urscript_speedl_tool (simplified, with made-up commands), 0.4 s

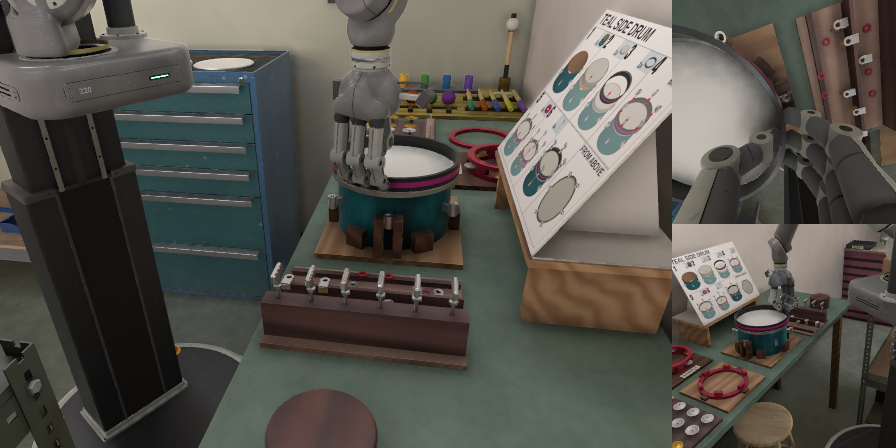R 50 318 775, 0 100 0, -51 0 -86, 0, tips 0 -12 175, 30 6 178, 0 10 177, -30 8 177. Base. Camera 468, -1 47 88, 100 2 0

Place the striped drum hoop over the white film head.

speedl(in_tool([-0.001, -0.004, 0.002, -0.01, 0.00, 0.00]), a=5)
rq_move(250)
set_thumb([0.000, -0.069, 0.034])
set_index([0.000, 0.042, 0.018])
set_middle([0.000, 0.046, 0.018])
set_ring([0.000, 0.036, 0.013])
set_base([0.000, 0.000, 0.000])
